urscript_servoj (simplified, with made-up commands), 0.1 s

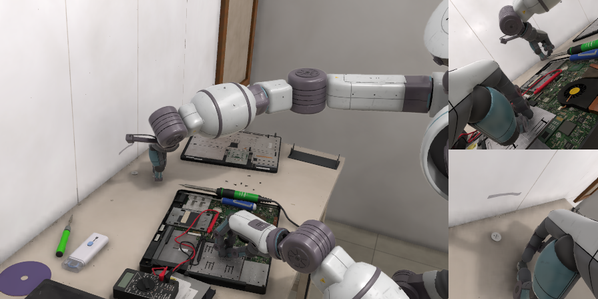R joints 119 -9 -94 49 -127 100 -65, 904 163 13, 1 -2 -100, 54 -84 2, 4, tips 24 40 134, 27 73 136, 9 55 80. L joints 11 35 32 137 57 -54 -7, 557 399 36, 46 -12 -88, -85 22 -48, 0, tips 20 -54 149, 32 -65 155, 5 -63 154. Torso joints 291. Camera 212 1286 782, 35 -82 -45, -90 -43 8
right: servoj([2.0815, -0.1535, -1.6419, 0.8624, -2.2234, 1.7502, -1.1430])
right: rq_move(247)
right: set_thumb([0.024, 0.040, 0.134])
right: set_index([0.027, 0.073, 0.136])
right: set_middle([0.009, 0.055, 0.080])
left: servoj([0.1909, 0.6189, 0.5541, 2.3914, 0.9884, -0.9441, -0.1140])
left: rq_move(255)
left: set_thumb([0.020, -0.054, 0.149])
left: set_index([0.032, -0.065, 0.155])
left: set_middle([0.005, -0.063, 0.154])
set_torso([0.291])

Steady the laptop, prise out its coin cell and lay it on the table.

right: servoj([2.0752, -0.1683, -1.6488, 0.8178, -2.2292, 1.7251, -1.1606])
right: rq_move(255)
right: set_thumb([0.025, 0.043, 0.132])
right: set_index([0.028, 0.070, 0.134])
right: set_middle([0.009, 0.055, 0.081])
left: servoj([0.1909, 0.6185, 0.5524, 2.3893, 0.9882, -0.9430, -0.1160])
left: set_thumb([0.020, -0.050, 0.150])
left: set_index([0.031, -0.064, 0.155])
left: set_middle([0.006, -0.063, 0.154])
